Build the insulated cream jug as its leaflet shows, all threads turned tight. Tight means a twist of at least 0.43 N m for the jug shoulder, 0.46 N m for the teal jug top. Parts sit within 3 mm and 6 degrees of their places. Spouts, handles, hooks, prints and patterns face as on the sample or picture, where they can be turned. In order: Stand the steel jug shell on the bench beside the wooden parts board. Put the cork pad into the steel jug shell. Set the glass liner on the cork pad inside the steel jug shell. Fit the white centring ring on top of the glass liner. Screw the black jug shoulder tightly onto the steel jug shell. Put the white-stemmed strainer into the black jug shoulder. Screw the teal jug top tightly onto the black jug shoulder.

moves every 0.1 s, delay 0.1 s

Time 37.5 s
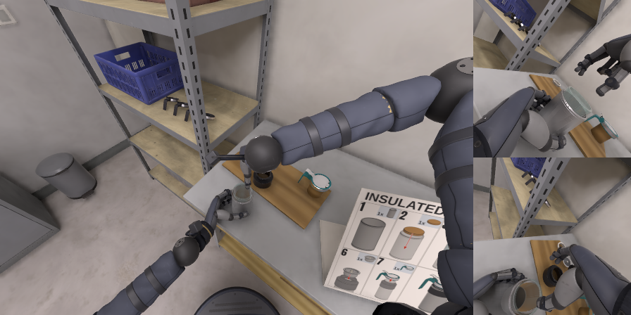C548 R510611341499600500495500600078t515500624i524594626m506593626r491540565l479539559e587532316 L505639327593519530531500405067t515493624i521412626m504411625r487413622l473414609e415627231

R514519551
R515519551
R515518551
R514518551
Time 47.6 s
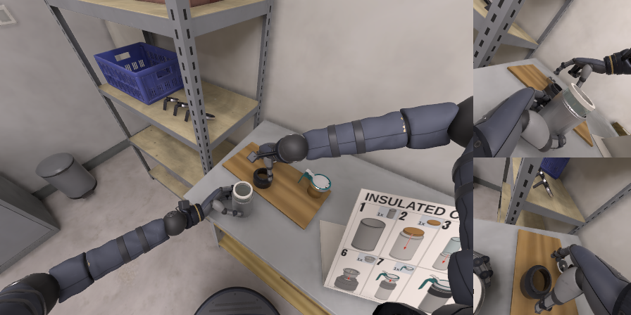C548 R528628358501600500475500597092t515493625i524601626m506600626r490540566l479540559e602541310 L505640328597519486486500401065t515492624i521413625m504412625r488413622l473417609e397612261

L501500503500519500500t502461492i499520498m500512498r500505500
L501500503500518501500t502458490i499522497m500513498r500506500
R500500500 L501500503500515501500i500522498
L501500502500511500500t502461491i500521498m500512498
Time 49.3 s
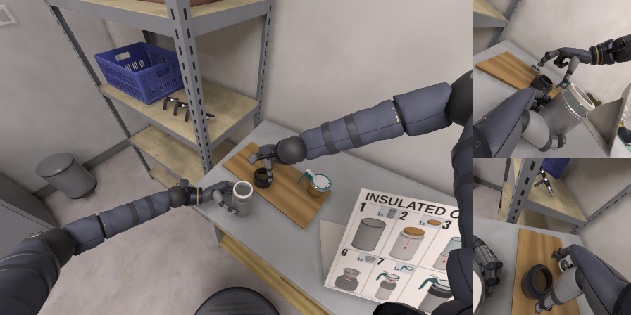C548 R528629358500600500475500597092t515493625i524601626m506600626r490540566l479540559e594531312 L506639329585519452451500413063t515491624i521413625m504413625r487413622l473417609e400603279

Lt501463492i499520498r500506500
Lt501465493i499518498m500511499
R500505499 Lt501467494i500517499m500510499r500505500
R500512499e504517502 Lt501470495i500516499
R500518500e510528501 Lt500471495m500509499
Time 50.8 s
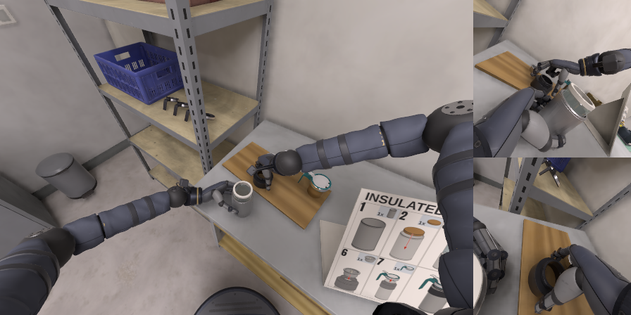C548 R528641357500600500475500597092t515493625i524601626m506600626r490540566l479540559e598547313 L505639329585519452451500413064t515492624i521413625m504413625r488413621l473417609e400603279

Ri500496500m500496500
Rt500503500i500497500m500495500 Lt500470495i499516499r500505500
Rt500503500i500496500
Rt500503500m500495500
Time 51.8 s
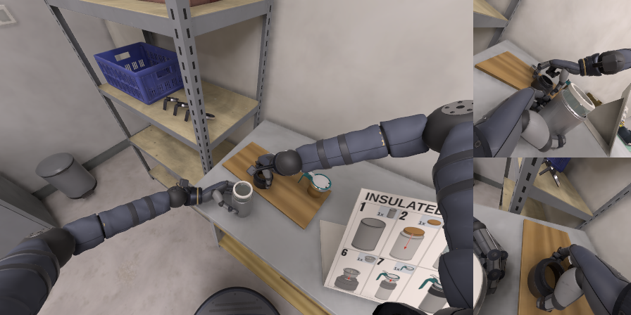C548 R528641357500600500475500597076t515499624i524590626m506591625r490540566l479540559e598547313 L505639329585519452451500413064t515492624i521413625m504413625r487414621l473417609e400603279

Rt501531498i499489500m500485498r500500497l500500498
Rt502547493i498480499m500478496
Rt503547491i498476498m500477495r500500497l500500497
Ri498474498m500475495r500500497
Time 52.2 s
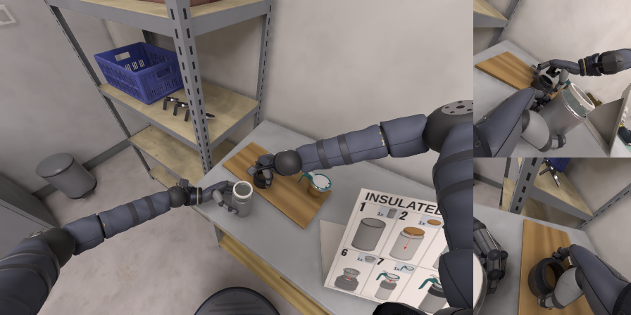C548 R528641357500600500475500597070t515504625i524589626m506589625r490540564l479540558e598547313 L505639329585519452451500413064t515492624i521413625m504413625r487414621l473417609e400603279

R500495500r500500497l501501498e504500498
R500487500500499500500t503546490r500500497l501501498e509501495 Le501502498
R500475500500497500500r500500497l500501498e511492493
R500463499500496500500e510479492
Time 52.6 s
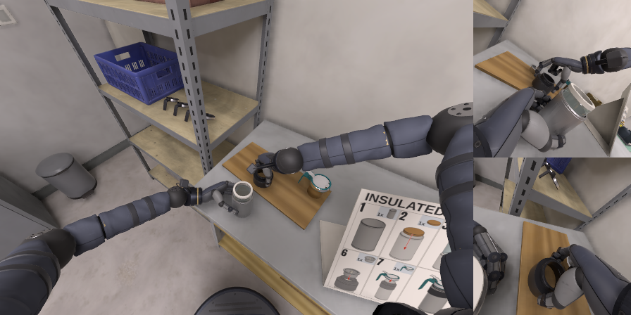C548 R528639357500600500474500597070t515504625i525589626m506589625r490540561l479540555e599547312 L506640329585519452451500413064t515492624i521413625m504413625r487414621l473417609e400603279

R497456497500495500500r500501497l500500498e509470491
R494456493500493500500e506470491
R490460487500491500500t504546490l500501498e505473491
R487465482500489500500e503476492
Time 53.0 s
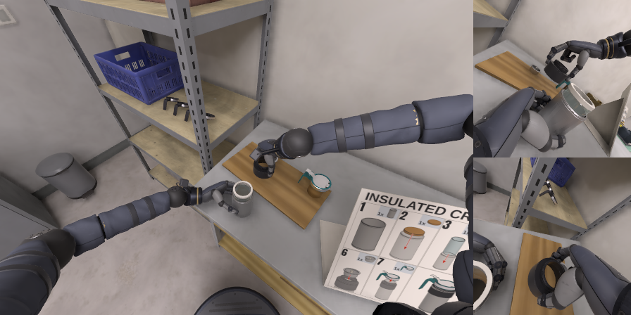C548 R526620355500600500465500594070t515504625i525589626m506589625r490541557l478541553e603536309 L505639329585519452451500413064t515492624i521413625m504413625r487414621l473417609e400604279

R482472475500487500500r500501499l500501499e501480494
R478477470500486500500e498483496
R474482465499484500500e494486499
R471485462499483500500r499502499e492486501
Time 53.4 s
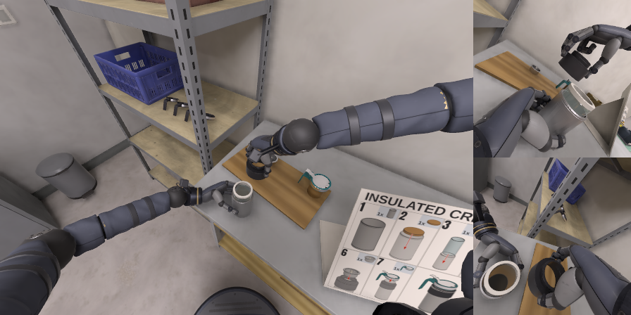C548 R518608344500600501448500585070t515504625i525589626m506589625r490542556l478542551e603528306 L505639329585519452451500413064t515492624i521413625m504413625r487414621l473417609e400604279

R473490463500483500500e490490503
R477496468500484500500e489496505
R485503479500487500500e493500505
R493509490499492501500e496504504
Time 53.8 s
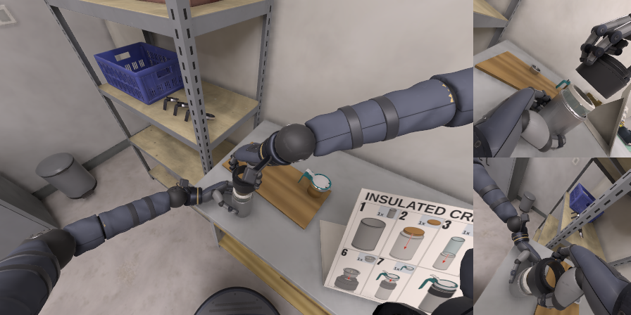C548 R508605329501600500429500570070t515504625i525589626m506589625r490543556l478542551e599524307 L506640329585519452451500413064t515492624i521413625m504413625r487414622l473417609e400604279

R498509497499496501500
R500505500
R500502500500499500500
hold
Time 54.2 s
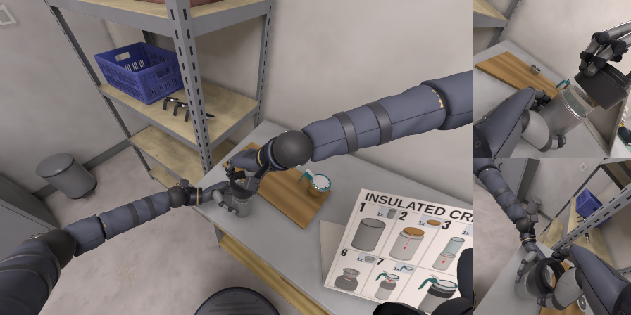C548 R507608328500600500425500566070t515504625i525589626m506589625r490543556l478542551e598525308 L505640329585519452451500413064t515492624i521413625m504413625r487414622l473417609e400604279

hold
hold
R501504501 Lt502458490i500523498m500513498r501506500
R502509502 Lt502453487i500526497m500515498r501507500
R501514502 Lt503452486i499527496l500501500
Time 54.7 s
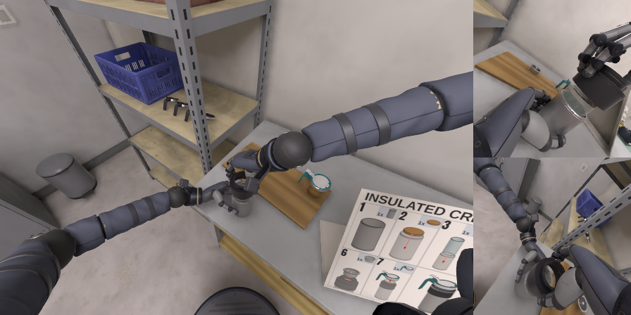C548 R507610328500600500424500566070t515504625i525589626m506589625r490543556l478542551e598526309 L505640329585519452451500413063t515491624i521413625m504413625r488414622l473417609e400604279

R500515502 Li499527496m500516497
R500514501
R500512500
R500509499
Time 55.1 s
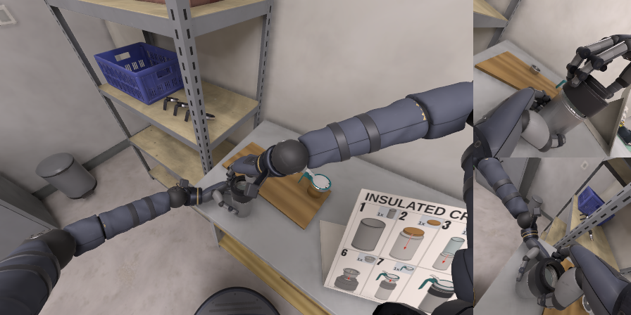C548 R507615329500600500425500566070t515504625i525589626m506589625r490543556l478542551e598531310 L505640329585519452451500413063t515491624i521413625m504413625r488414622l472418609e400604279

R500506499
R500503500 Le498493508
Le497485515
Le497481517
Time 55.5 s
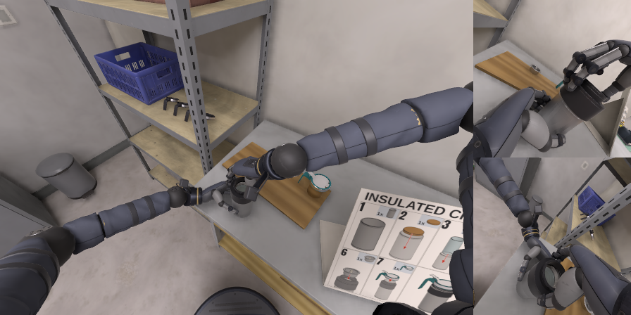C548 R507617329500600500424500566070t515504624i525588626m506588625r490543556l478542551e598533311 L505640329585519452451500413063t515491625i521413625m504413625r488413622l472418609e400602280

Le499481517
Le500481517
Le501481517
Rt505547490i497476497m500477495 L501500500499501500500e503481517
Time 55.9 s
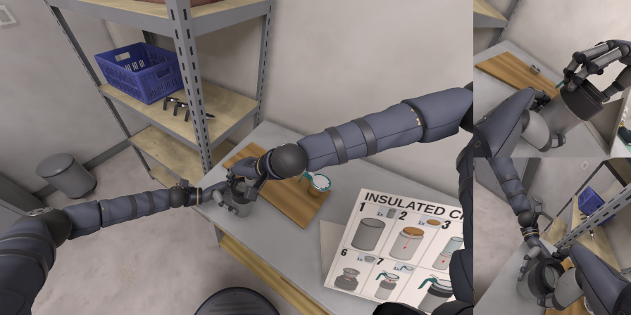C548 R507617329500600500424500566070t515503624i525588626m506588625r490543556l478542551e598533311 L505640329585519452451500413063t515491625i521413625m504413625r488413622l472418609e399594287

Le504481517
Le505481516
Le507480517
Le510480518
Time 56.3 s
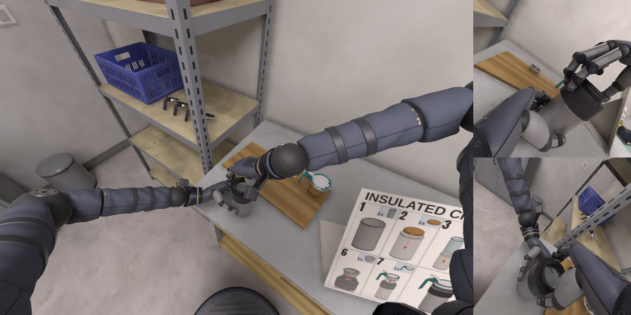C548 R507617329500600500424500566070t516503624i524588626m506588625r490543556l478542551e598533311 L506639329585519451450500413063t515491625i521413625m504413625r488413622l472418609e401587294

Le511479518
R501503500500503500500 L500500500500499500500e509482514
R501502500500512500500 L500500499500495500500
R501502500500523500500 L499500498500491500500
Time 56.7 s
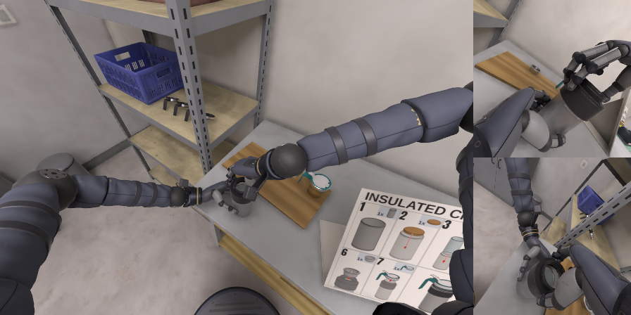C548 R507617329500600500425500567070t517503624i524588625m506588625r490543556l478542551e598533311 L505639329585519452451500413063t515491625i521413625m504413625r488413622l472418609e405578301

R500503499500535500500t502547490e481513513 L499500497499486500500
R500503499500543500500 L499500497499482500500
R500503499500546500500 L499500497500481500500
R500502499500547499500 L499500496500481500500
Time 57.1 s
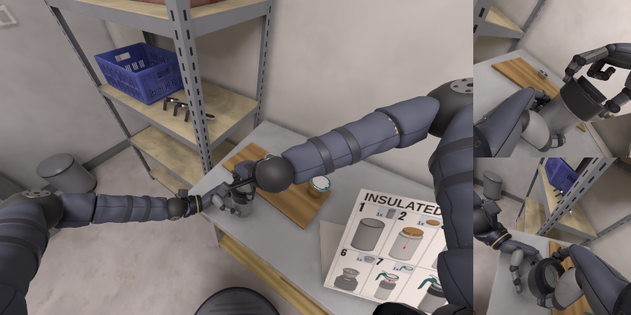C548 R507618329500600500463500593070t515503624i524588625m506588625r490543556l478542551e591539316 L506640328593519468468500405063t515491624i521413625m504413625r488413622l472418609e398585292

R500502500500546499500 L499500497500481500500e489545448
R500502499500544500500e460513511 L500500497500482500500e495527468
R501502499500541500500e464505508 L500500497500483500500e506545443
R501502500500538499500e466498505 L500500498500484500500e510545442
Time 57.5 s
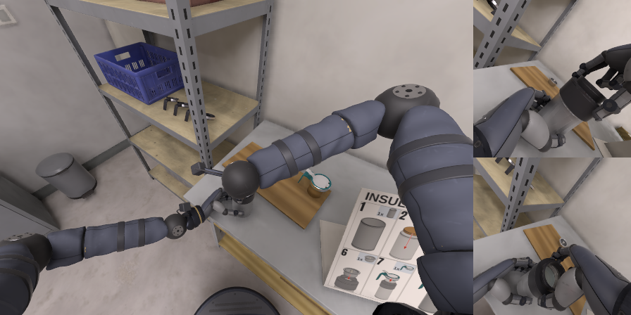C548 R507617328499600500535500594070t514503624i524588625m506588625r490543556l478542551e575544321 L506639328598520497497500400063t515491624i521413625m503413625r488413622l472418609e393599275

R500502498499538499500t506547491e467496503 L498500496500483499500
R500502498499542500500e469495502 L499500496500482499500
R500502500500546500500e469489500 L500500498500481500500
R500502501500547499500e473488499 L501501498500480500500
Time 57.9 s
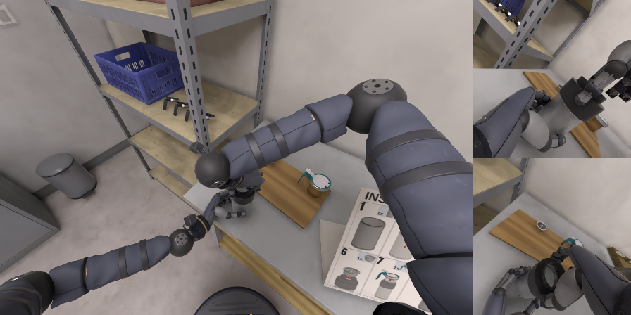C548 R507617328500600500576500565070t515503624i524588625m506588625r490543556l478542551e562542323 L506639328597519517517500401063t515491624i521413625m503413625r488413622l472418609e396612260

R500502499499547500500e481497499 L502501497500480500500
R500502499499547500500 L502500496500481500500
R500502499500547500500e492503500 L502500497500481500500
R500502500500547500500 L503500498500481500500
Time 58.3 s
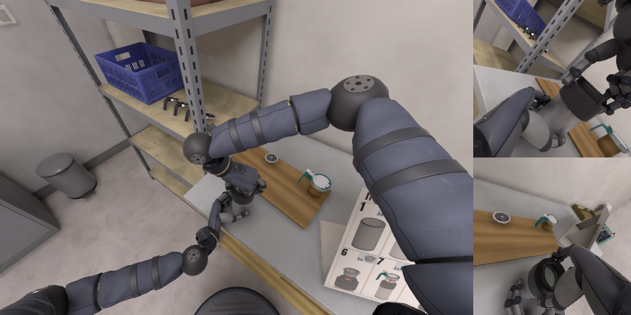C548 R507618328500600500600500502070t515503624i524588625m506588625r490543556l478542551e554541323 L506639327588519544544500410063t515491624i521413625m504413625r488413622l472418609e403618255

R500502500500547500500 L503500498500480500500
R500502500499547501500e510510502 L503500498500480500500
R500502500499547501500 L503500498500481500500
R500502501500547500500 L504500498500481499500
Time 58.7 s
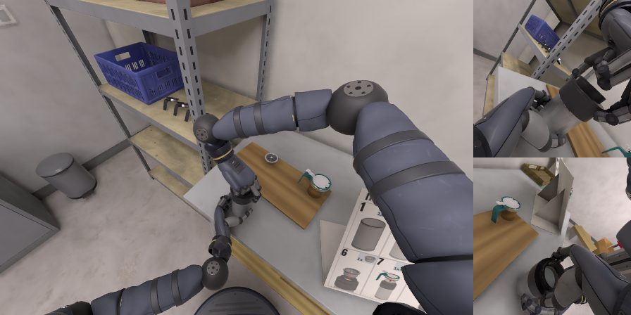C548 R507618328500600500573500432070t515503624i524588625m506588625r490543556l478542551e555543323 L506640327570519569570500429063t515491624i521413625m504413625r488413622l472418609e416626248

R500502501500544500500e525512500 L503501498500482499500e535511492
R500502501500536501500 L503500499500485500500
R500502501500525501500 L502500499500490500500
R500501500500513500500 L501500499500495500500
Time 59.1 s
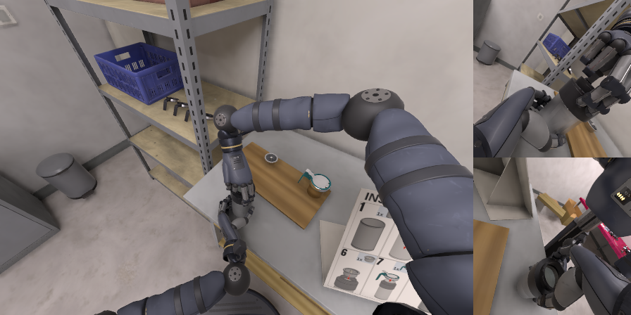C548 R506618328500600500528500404070t515503624i524588625m506588625r490543556l478542551e564547323 L506640327553519582584500446063t515491624i521413625m504413625r488413622l472418609e429631244

R499501500500504500500 Lm501516497r499507499
hold
hold
R500501501500510501500 L500500500500498500500
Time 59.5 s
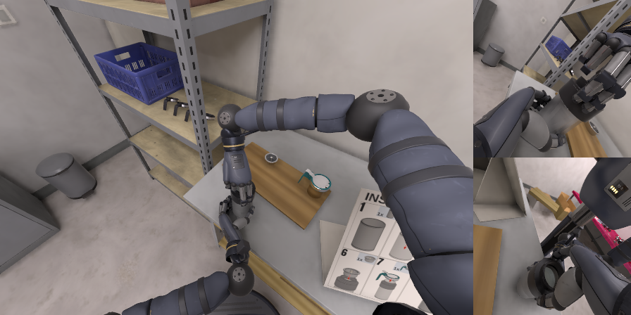C548 R507618328500600500517500401070t516503624i524588625m506588625r490543556l478542551e566547323 L506640327550519585586500449063t515491624i521413625m504413625r487414621l472418609e432631244

R500502501500521501500 L500500500500496500500
R500502501500533500500 L501500500500493500500
R501502501500541500500 L502500499500492500500
R501502501500545501500 L502500499500491499500
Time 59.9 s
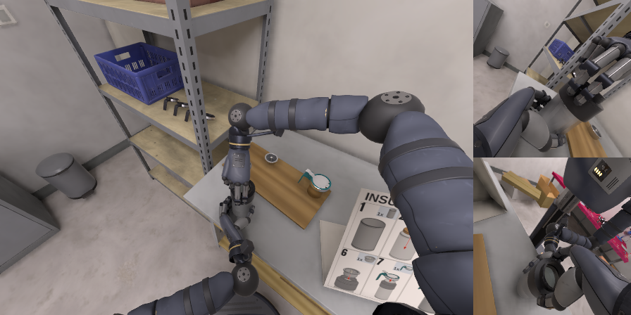C548 R506618328501600500481500402070t516503624i524588625m506588625r490543556l478542551e573548322 L506640327544519588590500456063t515491624i521413625m504413625r487414621l472418609e435632243

R501502501500545501500 L502500499500491499500
R501502501500545500500 L502500499500491500500
R500502501500546500500 L501500499500491500500
R500502501501546500500 L501500500500491500500
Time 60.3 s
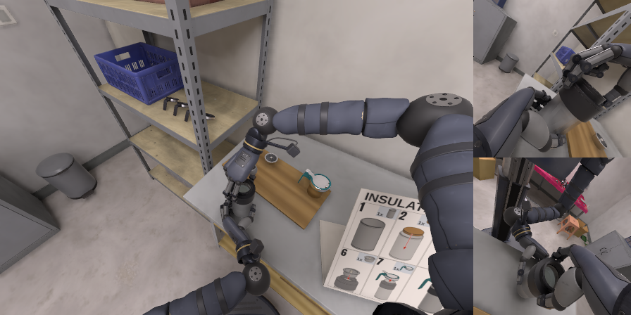C548 R506618328500600500431500428070t516503624i524588625m506588625r490543556l478542551e588546318 L506640327534519592594500466063t515491624i521413625m504413625r487413621l472418609e443633242

R501502501501544501500e522475486 L501500500500491500500
R501501501500537501500 L501500499499492500500
R501501500500528501500 L501500499499494500500
R500501500500516500500
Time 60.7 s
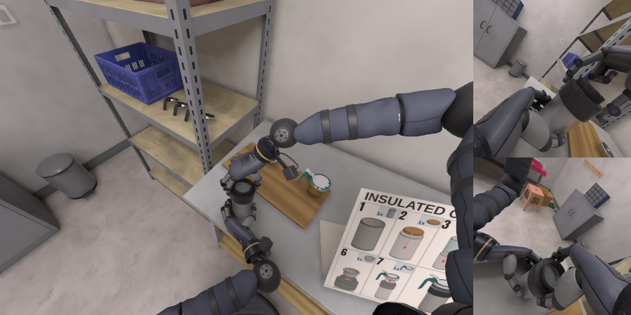C548 R506618329500600500401500486070t516503624i524588625m506588625r490543556l478542551e597537312 L507639327521519596598500478063t515491624i521413625m504413625r487414621l472418609e450633241

R500501500
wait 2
Rt501525499i498488500m500489499
Rt500499500i500499500m500499500
Rt500499500i500501500m500501500
Rt500498500i500503500m500503500
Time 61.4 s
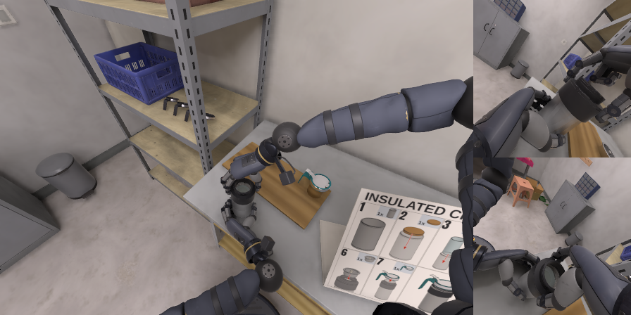C548 R506618329500600500400500496072t516502624i524588625m506588625r490543556l478542551e596532311 L507639327520519596598500480063t515491624i521413625m504413625r487414621l472418609e452633241

Rt500498500i500504500m500504500
Rt500494500i500508500m500508500r500499502l500499501
Rt499493500i499509500m500509500r501496503l501498505
Ri499506500r500499505l500499503 Lt502453486r501508500
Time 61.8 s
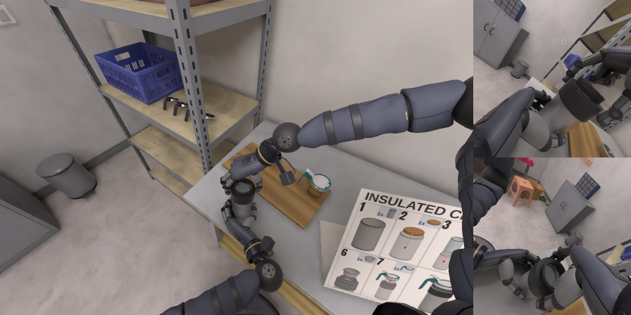C548 R507618328500600500400500495081t516498624i525594625m506593625r490543556l478542551e596532311 L507639326520519596598500480063t515491624i521413625m504413625r487414621l472418609e452633241

Rt499499500r500499504l501498504
Rr500501505l501498503
R500500500500494500500t500501500l501499503 L499500500500502499500
R499500500500483500500r500501503 L499500500500506499500e486500503
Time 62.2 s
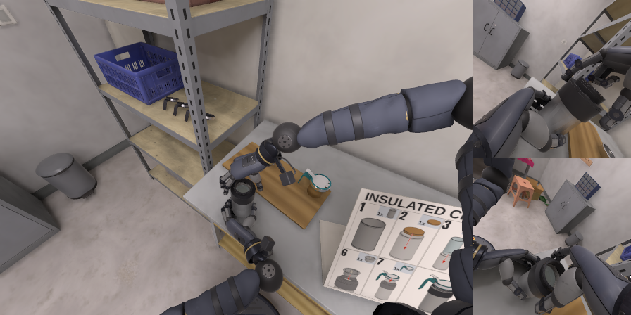C548 R507618328500600500400500495092t515493624i524600625m506600625r490541562l479539557e596532311 L507639326520519596598500480063t515491624i521413625m504413625r487414621l472418609e452633241

R499501500500471500500r500500502l500500502 L498500501500511500500
R499501500500460500500 L497500502501516500500
R499500500500453500500r500499501 L496500502501518500500
R498499499500451500500r500499501 L496500501500519500500
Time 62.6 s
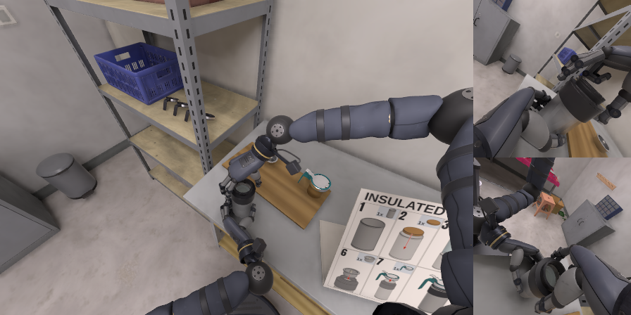C548 R506619328500600500410500457091t515494624i524600625m506600625r490541565l479539559e595543314 L506640327534519592594500465063t515491624i521414625m504413625r488414621l472418609e442633242

R499500498500450500500 L496500501500519500500
R500500499500450500500 L496500501500519500500e459491511
R501500499500451500500 L496500502500519500500
R500500500500451499500 L497500502500520500500
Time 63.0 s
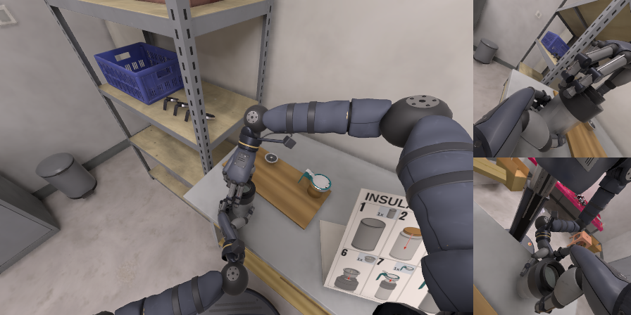C548 R506619328499600500461500408091t515494624i524600625m506600625r490540566l478539560e580548320 L506639327558519579581500441063t515491624i521413625m504413625r488414621l472418609e426630245

R500500499501450499500 L497500502500520500500
R501500499501450499500e463493504 L497500502500519500500
R501500500501451499500 L497500503500519500500
R501500500501451499500 L498500503500519500500
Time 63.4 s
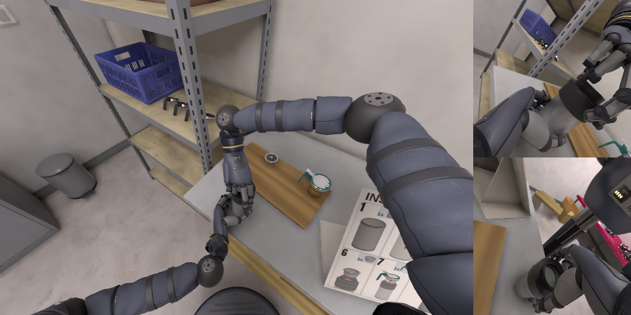C548 R507618327499600500533500406091t515494624i524600625m506600625r490540566l478539560e564548323 L506639327578519559560500420063t515491624i521413625m504413625r488414621l472418609e411624250

R502500500500451500500 L498500503500519500500
R501500500500451500500 L499500503500519500500
R501500500500451500500 L499500504500519500500
R501500500500451499500 L499500504500519500500
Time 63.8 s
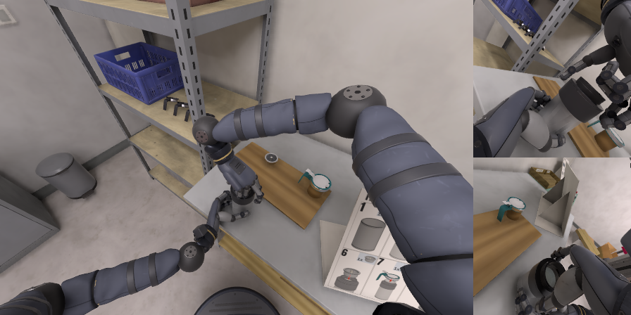C548 R507618328499600500583500444091t515494624i524600625m506600625r490540566l478539560e555545323 L506639327590519538539500408063t515491624i521414625m504413625r488414621l472418609e400616256

R501499500500454499500e497484498 L499500503500518500500
R500499500500459500500 L499500503500516500500e494493506
R501500500500463500500 L499500503500515500500e496493507
R501500500500465500500 L500500503500513500500
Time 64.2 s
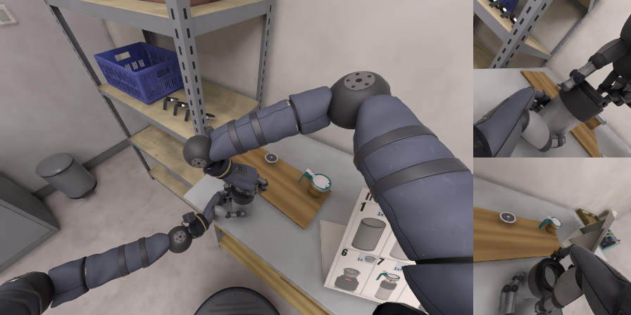C548 R507618328500600500599500510091t515494624i524600625m506600625r490540566l478539560e553539322 L506639328597519513513500401063t515491624i521414625m504413625r487414621l472418609e396611260

R501500501500467500500 L501500503500512500500
R500500501500468500500 L501500502500513500500
R500500501500464500500 L500500503500515500500
R501500500500457500500 L501500503499517500500
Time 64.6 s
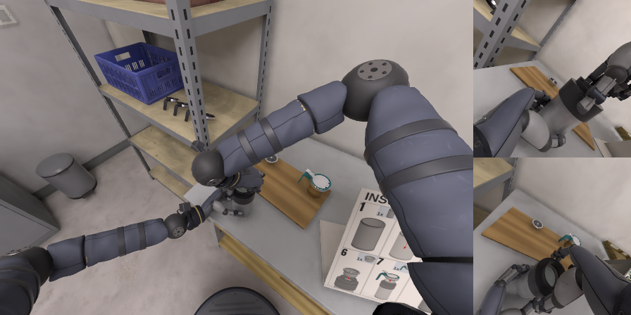C548 R507618328500600500578500563091t515494624i524600625m506600625r490540566l478539560e557534322 L506640328598519491491501400063t515491624i521413625m504413625r487414621l472418609e393602273

R501499500500453500500e536497497 L501500503499519500500
R501499501500451501500 L501500503500520500500
R501500501500451501500 L502500503500520500500
R500500501500451500500 L502500503499519501500
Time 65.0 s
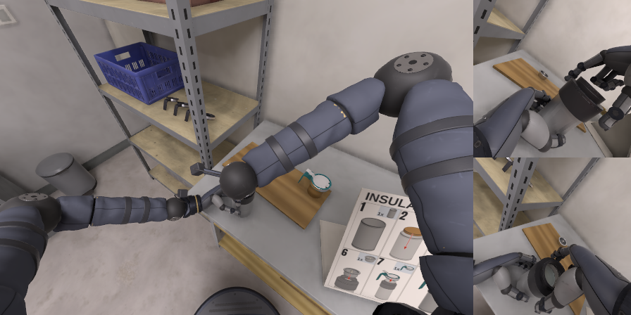C548 R507618328500600500521500598091t515494624i524600625m506600625r490540566l478539560e571531320 L505639329592519466465501406063t515491624i521413625m504413625r487414621l472418609e398584293

R499500500500458500500 L501500502499517501500
R499499500500467500500 L501500501500513500500
R500500501500480501500 L501500501500508500500
R500500501500492501500
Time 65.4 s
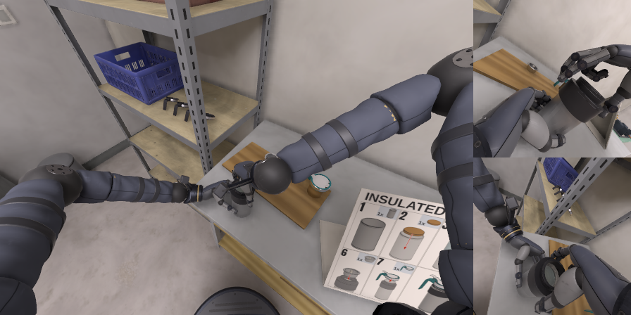C548 R507618328501600500460500592091t515494624i524600625m506600625r490540566l478539560e585528315 L505639329581519445444500417063t515491624i521414625m504413625r488414621l472418609e408577303

hold
hold
Rt500502500i500499500m500498500
Rt500506500i500495500m500495500
Rm500495500
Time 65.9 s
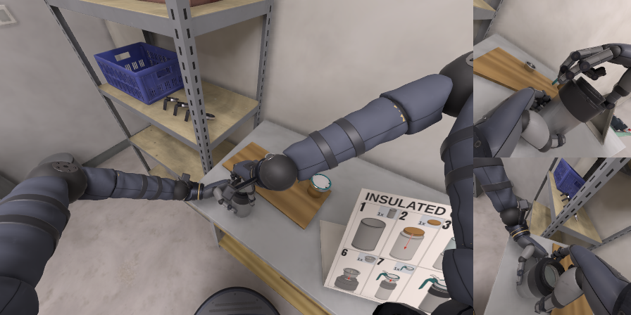C548 R507618329500600500454500589091t515494624i524600625m506600625r490540566l478539560e588528314 L506639329579520442441500419063t515491624i521414625m504413625r488414621l472418609e409576304

Rt500505500i500496500m500495500
Rt500505500i500496500m500495500
Rt500506500i500496500m500495500
Rt500502500i500496500m500495500
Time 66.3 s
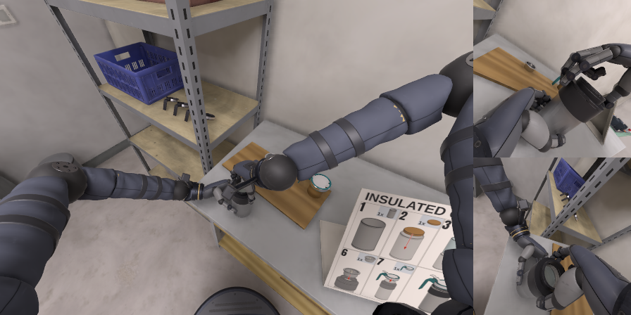C548 R507618329500600500454500589077t515501624i524594626m506593625r490540566l478539560e588528314 L505639329579520442441500419063t515491624i521414625m504413625r488414621l472418609e409576304

Rt499500500i500496500m500495500
Rt500512501i500496501m500495500
Rt501531498i499488501m500488499r500500497l501501498
Rt503548491i499479499m500480496
Rt504549489i499477498m499478495r500500497l501501497
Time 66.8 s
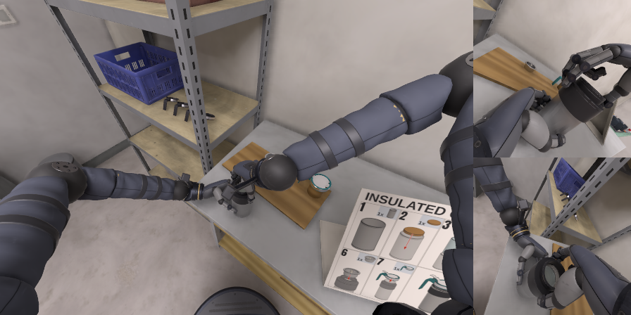C548 R507618328500600500454500589071t515504625i524590626m506589625r490540564l479539558e588528314 L505639329579520442441500419063t515491624i521414625m504413625r488414621l472418609e409576304

Ri498476498m499477495r500500497
R500499500500507500500r500500497l500500498 L500500499499497500500
R500500500500519500500r500500497l500500498e483501506 L500500498500493500500
R499500500500532500500r500500497l500500498 L499500497500488499500
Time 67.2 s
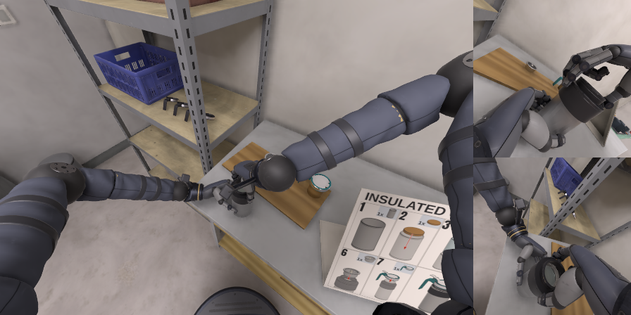C548 R507618328500600500457500590069t515505625i523590626m506589625r490540561l479540556e587528315 L505639329580519444443500418063t515491624i521414625m504413625r488414621l472418609e408576304

R499500500500542499500 L498500496500484499500
R499500500500547499500r500501497l500501498 L498500496500482500500
R500500500500549500500 L499500496500482500500
R501500499501549500500 L500500495500481500500
